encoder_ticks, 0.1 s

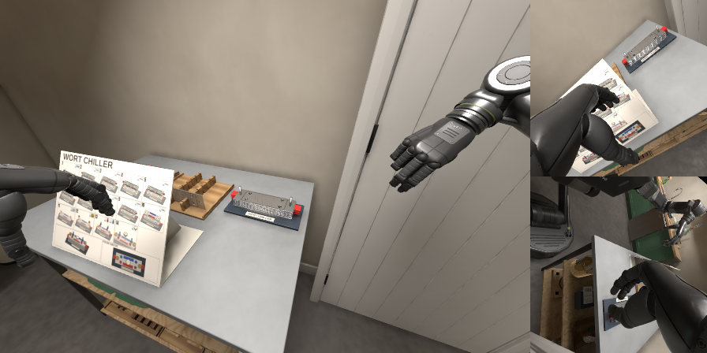R joints 120 52 -79 66 -47 106 81, 536 -300 262, 28 19 -94, -56 83 0, 15, tips 15 32 124, 24 62 125, 6 61 125, -10 40 66, -21 39 60. L joints 118 81 -60 122 101 -91 26, 399 312 260, 1 -1 -100, -94 35 -1, 88, tips 15 5 124, 21 -98 125, 4 -99 126, -12 -99 122, -28 -99 105. Torso joints 143. Base. Head 1 18. Camera 206 1 479, 85 1 -52, 1 -100 0
3415,2634,1152,2793,1514,3258,2968,15,15,32,124,24,62,125,6,61,125,-10,40,66,-21,39,60,3386,2968,1369,3441,3202,1008,2339,88,15,5,124,21,-98,125,4,-99,126,-12,-99,122,-28,-99,105,143,0,0,2048,2055,2256

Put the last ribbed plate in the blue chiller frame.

3415,2632,1152,2792,1513,3258,2969,15,15,32,124,24,62,125,6,62,125,-10,40,66,-21,40,60,3384,2970,1368,3439,3202,1010,2335,89,15,5,124,21,-98,125,4,-98,125,-12,-99,122,-27,-99,105,143,2,5,2059,2055,2256
